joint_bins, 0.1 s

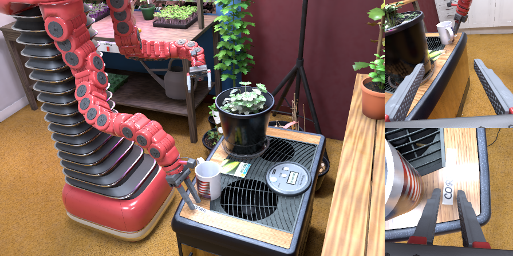R joints -9 7 25 18 -135 23 3, 648 -349 581, 46 -7 -88, -15 -99 0, 26. L joints 24 0 28 24 -48 29 -92, 456 162 737, 40 -89 -23, -92 -39 -10, 80. Torso joints 523. Camera 1084 -1147 1499, -38 74 -56, 91 41 -8

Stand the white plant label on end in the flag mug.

127 128 128 128 128 128 127 83 128 128 128 128 128 128 128 255 128
